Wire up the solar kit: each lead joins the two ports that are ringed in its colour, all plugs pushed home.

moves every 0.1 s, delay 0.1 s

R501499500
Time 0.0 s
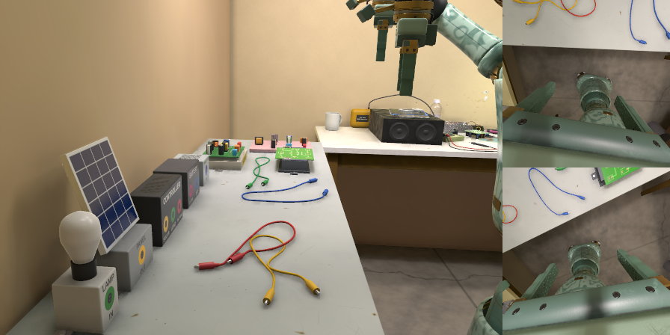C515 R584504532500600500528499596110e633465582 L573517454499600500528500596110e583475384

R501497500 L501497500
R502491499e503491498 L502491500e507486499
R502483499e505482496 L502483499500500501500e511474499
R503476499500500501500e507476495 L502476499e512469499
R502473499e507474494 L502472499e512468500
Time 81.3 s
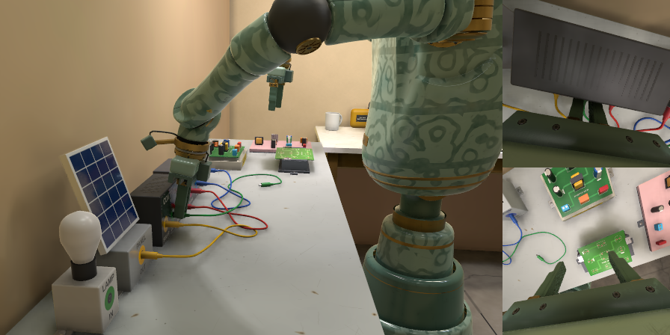C515 R520543588493600502526500596080e573470637 L463581455479598501509501600011e517488412

L500499501
hold
hold
hold
L501496500
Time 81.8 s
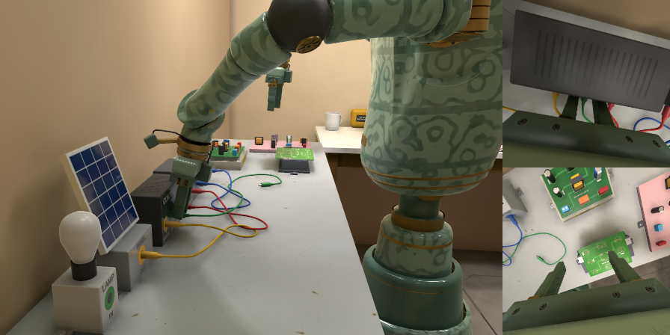C515 R520543589493600502527500596080e573470637 L463581455476597502510500600025e518488411

L504489499500500500540
L510479496500499500540
L517472492500498499540
L527468486500497497519
L537467480499495495500
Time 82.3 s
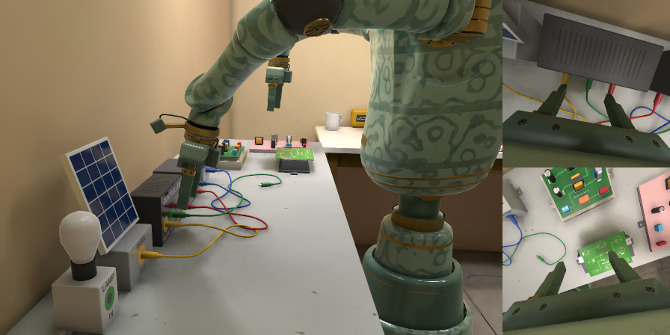C515 R520543589493600502526500596080e573470637 L471570452478597502507500600080e522480403

L542467476499494494500
L544467475500494494500
L544467475500494494500
L543468476500495493500e533492469
L538472479500495494500e531498472
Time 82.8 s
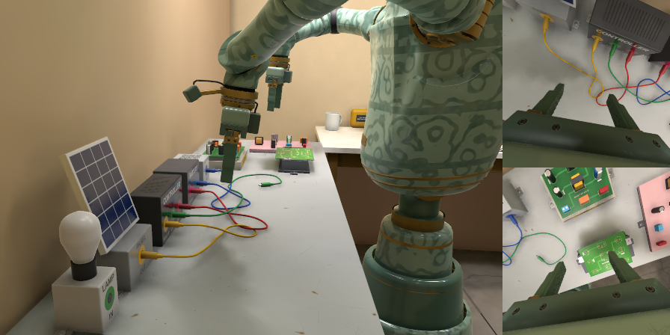C515 R520543589493600502526500596080e573469637 L493552440487599500497500600080e538470384

L532476483500496495500
L524482487499497496500
L517488491499498497500
L511492494
L506495497500499498500
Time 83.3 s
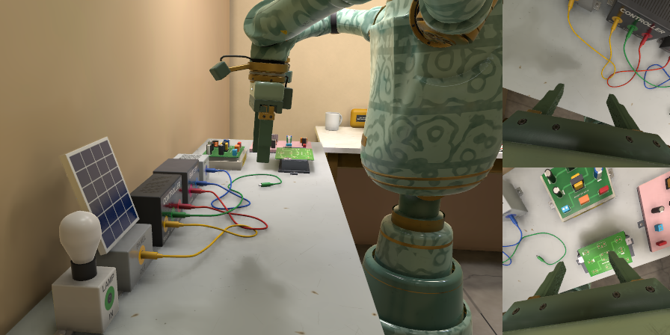C515 R520543589493600502526500596080e573470637 L505543434492600499492500600080e549469377

L503498498
L501499499
hold
hold
hold
B500504500
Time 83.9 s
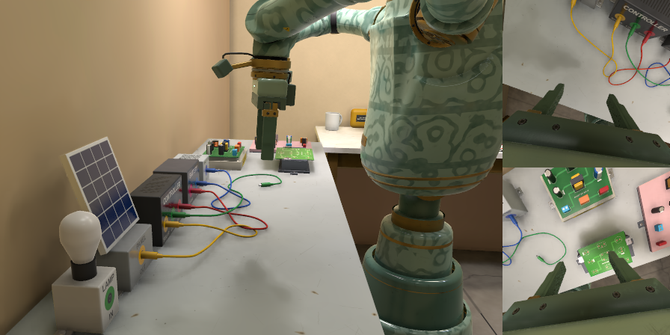C515 R520543589493600502526500596080e573470637 L506543433494600499491500600080e549469376

B500514500
B501527500
B501534500
B501532500
B500522500
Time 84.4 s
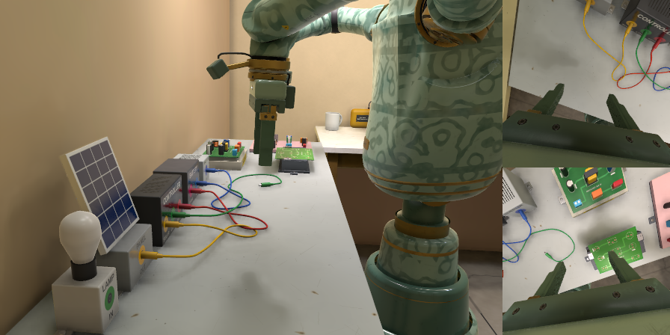C515 R518543575493600502526500596080e572470624 L504543419494600500491500600080e548469363

hold
hold
hold
hold
hold
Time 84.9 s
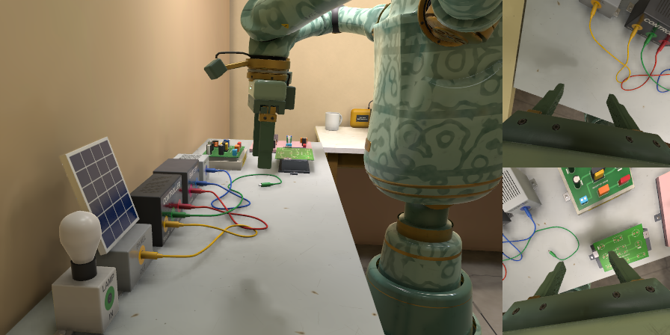C515 R518543574493600502526500596080e572470622 L504543418494600499491500600080e548469361

hold
hold
hold
L500500500
L500500503501499500500
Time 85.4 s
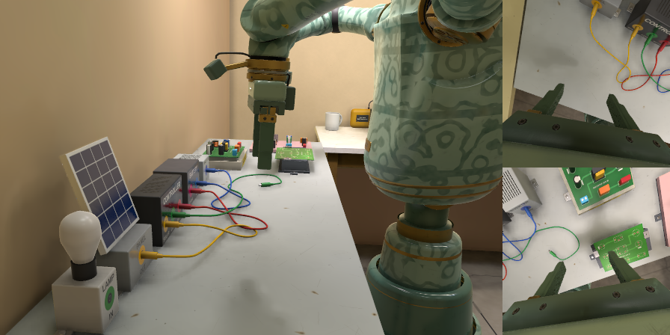C515 R518543573493600502526500596080e572470622 L504543418494600499491500600080e548469361

L500501507503497499500
L500502511504494498500
L499502515506492498500e493499505
L499502520507491497500e490495508
L499503525509489496500e488497509
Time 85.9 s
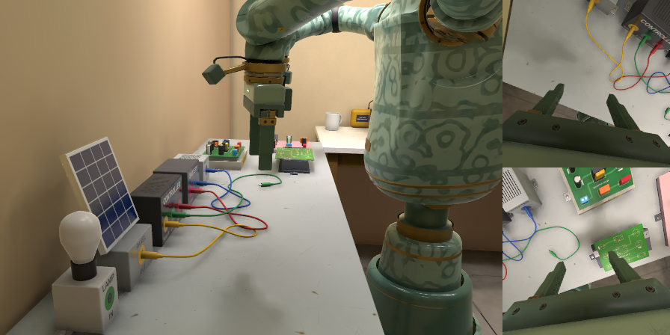C515 R518543573493600502526500596080e572469621 L503544425497600508480492598080e544469364

L499503530510486495500e488500508
L499502534512483494500e487501510
L498501538513480492500e485500512
L498500543514478490500e483501514
L497499548515475488500e481501517
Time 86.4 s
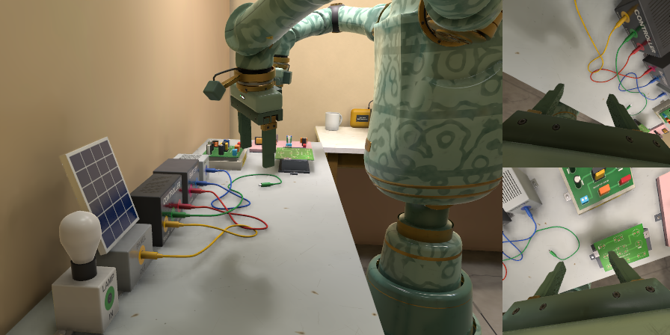C515 R518543573493600502526500596080e572469621 L502545444504595530447477582080e536468370

L497497552516472485500e481504518
L495495556517470482500e481505519
L493493559517467480500e480506522
L491492561517465477500e480507524
L488491563518463473500e480510526
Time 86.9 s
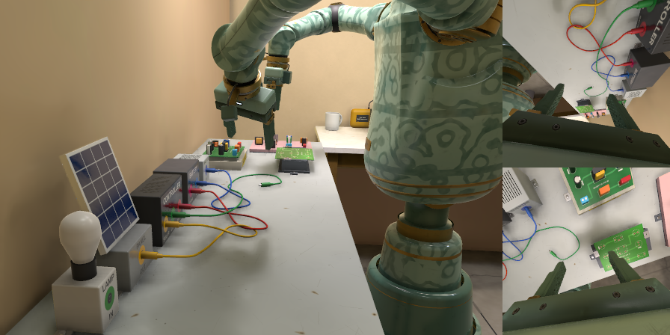C515 R518543573493600502526500596080e572469621 L498542474509579561406486531080e524471382

L484489563518461470500e481513527
L482489562517459467500e482514529
L479490560517458464500e483516531
L475491557518458462500e485518532
L473496553518457459500
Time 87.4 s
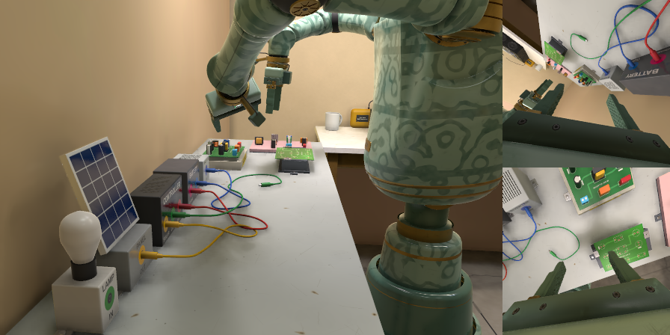C515 R518543573493600502526500596080e572470622 L487537507494552585419548465080e514478399

L471500548518456457500
L472506543518455455500
L474512537518455455500e494523538
L477518531518455455500e496523539
L482523525518456456500e499523538
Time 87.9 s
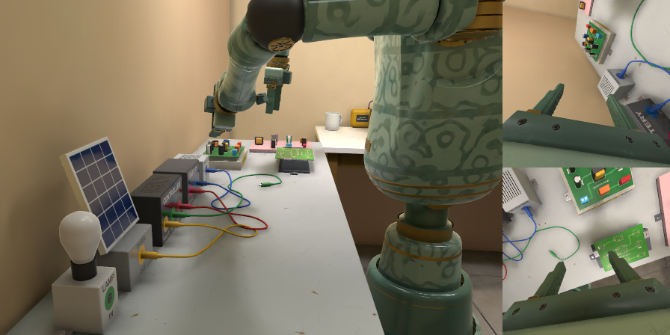C515 R518543573493600502526500596080e572469621 L472542528460540583519592465080e510489420

L490521520518457458500e501518536
L498516516518459460500e502511534
L505514512517460462500e503508531
L510515509515461464500e505507530
L516518506513463467500e506506530
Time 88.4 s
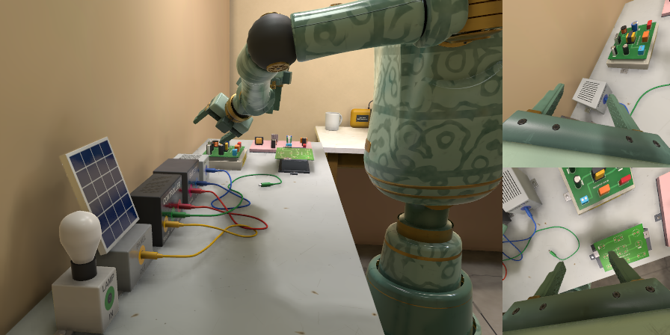C515 R518543573493600502526500596080e572469622 L471552536439554558578552534080e511496437

L522518505512464470500e506506529
L526518502510464473500e507506528
L530517501508465474500e508505527
L532515499506467477500e509504525
L534513498504469480500e509504524
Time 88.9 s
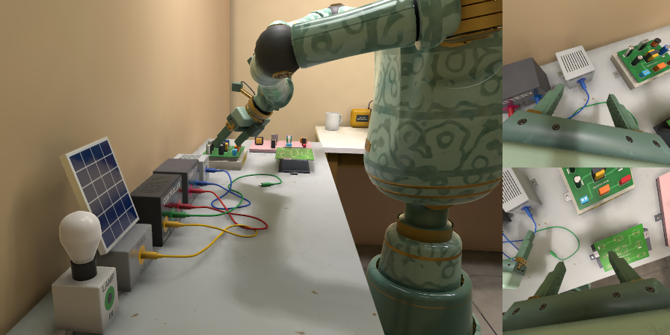C515 R518543573493600502526500596080e572470622 L486562537442575531552505585080e515499452

L536510498503471483500e510503522
L536508497501473485500e510503521
L535505497500476487500e509502519
L533504497499478489500
L530502496498481491500
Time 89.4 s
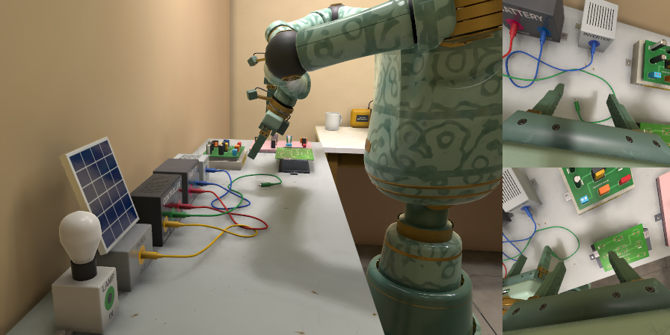C515 R518543573493600502526500596080e572470622 L505566536454589508506494600080e520501463

L528500496498483492500
L526499497498485494500
L523499498498487495500e508503511
L519498498498490496500e507504508
L515498498498492497500e505502506
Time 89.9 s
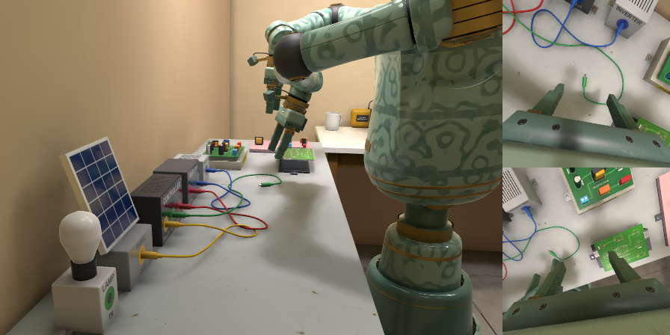C515 R518543574493600502526500596080e572470622 L518566535464593495480498598080e524502469

L512498498498494498500e504500506
L509499499499495498500e503500504
L506499499e502500502
hold
hold
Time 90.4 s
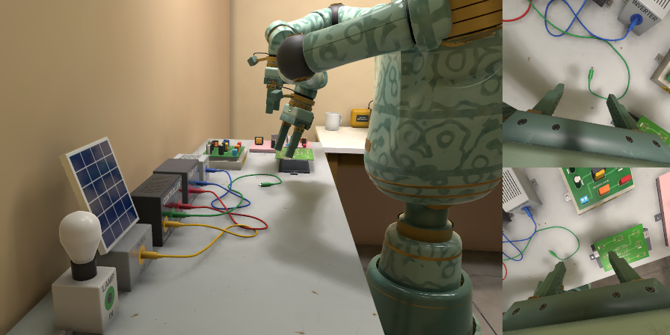C515 R518543573493600502526500596080e572469621 L522566535467594491473500596080e525502471

hold
L497503500500500500460
L493508500500500500460
L488515501500500500462
L484520502
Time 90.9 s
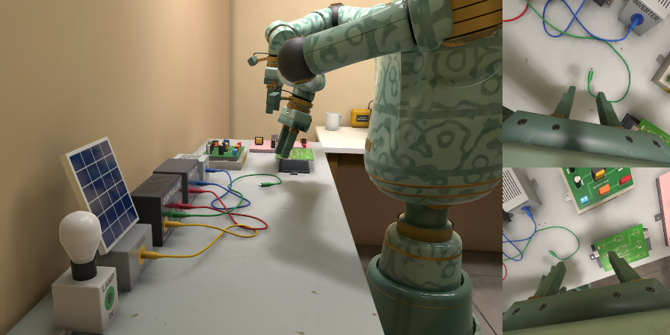C515 R518543573493600502526500596080e572469621 L519569535468594490472500596024e526504470

L485518502500500501500
L489514501
L493509501
L496506500
L498502500
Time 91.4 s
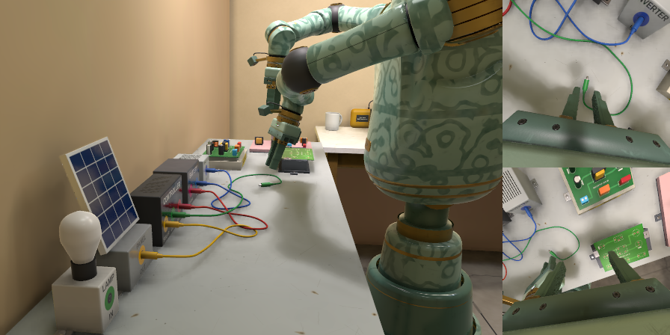C515 R518543573493600502526500596080e572469621 L513577535467594490472500596024e528508471

L499500500
hold
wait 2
L499504499
L497509499
L495515498
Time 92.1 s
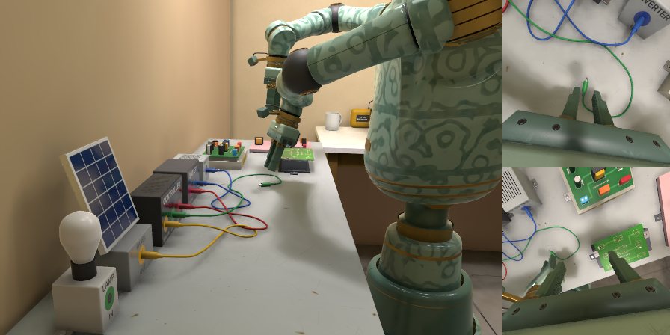C515 R518543573493600502526500596080e572469621 L512579535467594490472500596024e528509471

L495519498501499500500
L497519499
L499516500
L500511500
L501507500
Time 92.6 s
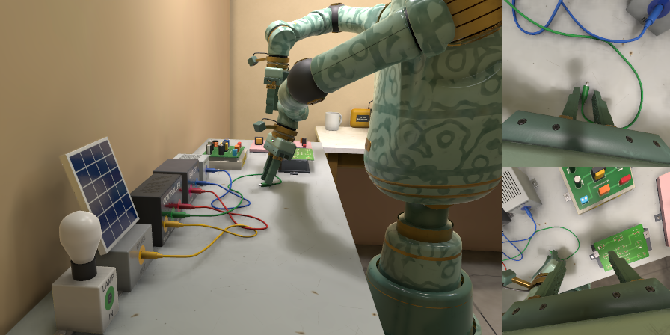C515 R518543573493600502526500596080e572469621 L511588535467594490471500596024e531514471

hold
Le501504498
L500499499500500500476
L500500499
hold
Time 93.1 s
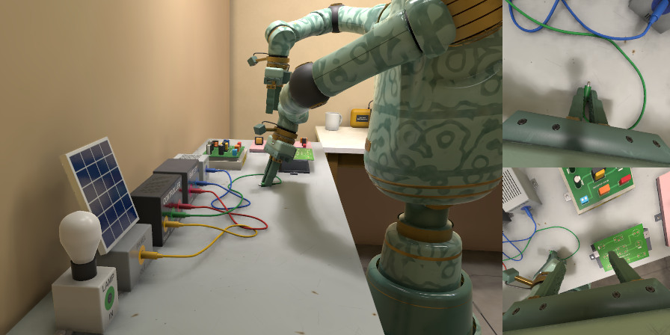C515 R518543573493600502526500596080e572469622 L511589535467594490471500596011e532515471

hold
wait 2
L500494500
L500486499499501502500
L498476494499501504500
L496469489499501505500
